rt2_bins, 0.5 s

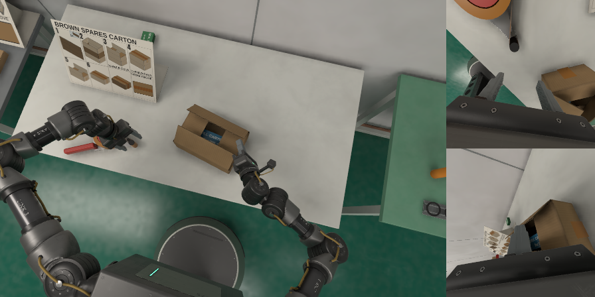R 597 -25 211, 78 48 -41, -10 -55 -83, 0. L 482 387 146, 1 -31 -95, 80 -56 19, 68. Base. Camera 337 -47 1271, 20 7 -98, 31 -95 0

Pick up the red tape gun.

0 137 149 130 70 104 125 255 111 194 115 108 157 191 98 128 128 128
